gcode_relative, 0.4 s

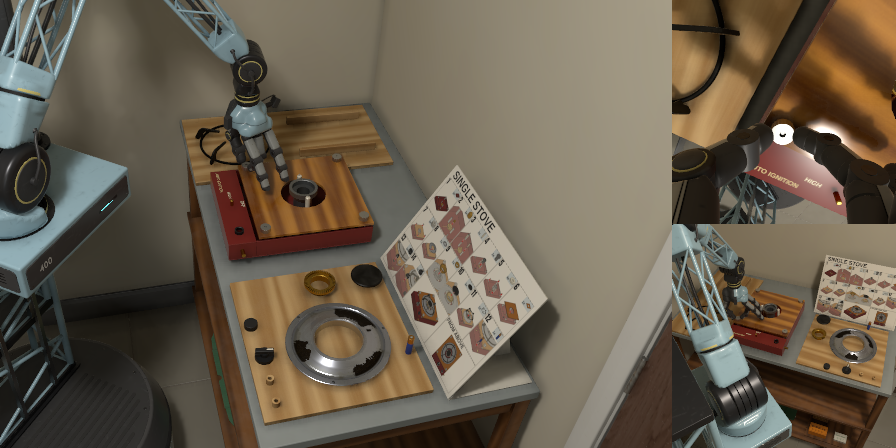R 307 535 104, -1 0 -100, 90 -43 -1, 18, tips 0 -22 176, 30 112 167, 0 19 178, -30 112 167. Base. Camera 1000 -851 1247, -23 72 -65, 93 37 8

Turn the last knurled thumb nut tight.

G91 G1 X0.5 Y-0.4 Z1.8 A-0.1 B-0.1 C-4.8 S21.6
M100 (thumb) 0.0 -5.5 1.4
M100 (middle) 0.0 8.0 2.4
